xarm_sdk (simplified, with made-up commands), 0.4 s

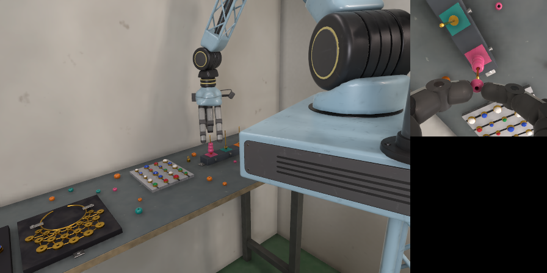R 610 -229 136, 3 2 -100, -67 74 -1, 8, tips 0 -19 158, 30 95 176, 0 13 160, -30 96 176. Base. Camera -55 582 457, 62 -72 -31, -77 -63 -7
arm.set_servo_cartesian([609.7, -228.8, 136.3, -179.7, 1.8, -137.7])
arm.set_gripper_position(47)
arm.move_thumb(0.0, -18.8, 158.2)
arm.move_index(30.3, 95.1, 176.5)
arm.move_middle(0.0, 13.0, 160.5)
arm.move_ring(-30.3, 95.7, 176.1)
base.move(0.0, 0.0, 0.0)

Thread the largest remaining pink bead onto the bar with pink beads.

arm.set_servo_cartesian([609.6, -227.8, 121.3, -179.6, 2.0, -137.6])
arm.set_gripper_position(0)
arm.move_thumb(0.0, -14.7, 156.2)
arm.move_index(30.3, 95.2, 175.9)
arm.move_middle(0.0, 6.0, 157.2)
arm.move_ring(-30.3, 96.0, 176.0)
base.move(0.1, 0.0, 0.0)
